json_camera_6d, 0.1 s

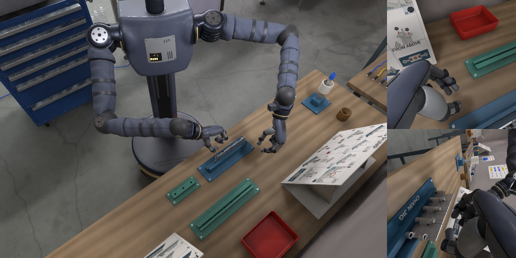R 113 73 1088, 52 75 41, 67 -65 35, 10, tips 18 29 106, 18 65 108, 7 43 73, -10 40 64, -22 40 57. L 283 70 1095, -57 55 62, -51 -82 26, 16, tips 15 -31 124, 24 -63 126, 6 -63 125, -10 -40 66, -21 -39 59. Camera 1051, 1 -57 -82
{"right": {"position": [0.113, 0.073, 1.088], "rotation": [-0.527, -0.093, 0.845, 0.674, -0.651, 0.348], "gripper": 0.010, "thumb": [0.018, 0.029, 0.106], "index": [0.018, 0.065, 0.108], "middle": [0.007, 0.043, 0.073], "ring": [-0.010, 0.040, 0.064], "little": [-0.022, 0.040, 0.057]}, "left": {"position": [0.283, 0.070, 1.095], "rotation": [-0.645, 0.172, -0.745, -0.514, -0.819, 0.256], "gripper": 0.016, "thumb": [0.015, -0.031, 0.124], "index": [0.024, -0.063, 0.126], "middle": [0.006, -0.063, 0.125], "ring": [-0.010, -0.040, 0.066], "little": [-0.021, -0.039, 0.059]}}

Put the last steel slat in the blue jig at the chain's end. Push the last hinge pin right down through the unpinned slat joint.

{"right": {"position": [0.087, 0.056, 1.057], "rotation": [-0.528, -0.095, 0.844, 0.674, -0.652, 0.348], "gripper": 0.024, "thumb": [0.017, 0.019, 0.107], "index": [0.016, 0.075, 0.108], "middle": [0.006, 0.043, 0.074], "ring": [-0.010, 0.040, 0.065], "little": [-0.022, 0.040, 0.059]}, "left": {"position": [0.283, 0.070, 1.094], "rotation": [-0.645, 0.172, -0.744, -0.514, -0.819, 0.257], "gripper": 0.016, "thumb": [0.015, -0.032, 0.124], "index": [0.024, -0.063, 0.126], "middle": [0.006, -0.063, 0.125], "ring": [-0.010, -0.040, 0.066], "little": [-0.021, -0.039, 0.060]}}
